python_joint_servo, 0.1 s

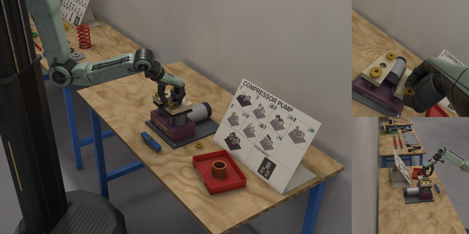R joints -7 0 110 24 -82 -39, 516 148 190, -1 0 -100, 67 74 0, 18, tips 19 37 148, 31 74 150, 7 75 149, -13 49 74. Torso joints 829. Base. Camera 1028 -1315 1103, -27 80 -54, 95 31 -1
arm.servo_j([-0.118, 0.003, 1.924, 0.413, -1.430, -0.674])
arm.gripper.move(0.018)
arm.move_thumb(0.019, 0.037, 0.148)
arm.move_index(0.031, 0.074, 0.150)
arm.move_middle(0.007, 0.075, 0.149)
arm.move_ring(-0.013, 0.049, 0.074)
torso.move(0.829)
base.move(0.000, 0.000, 0.000)

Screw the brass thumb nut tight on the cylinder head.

arm.servo_j([-0.186, -0.055, 1.986, 0.230, -1.322, -0.360])
arm.gripper.move(0.003)
arm.move_thumb(0.022, 0.054, 0.143)
arm.move_index(0.030, 0.066, 0.147)
arm.move_middle(0.007, 0.065, 0.146)
arm.move_ring(-0.013, 0.050, 0.071)
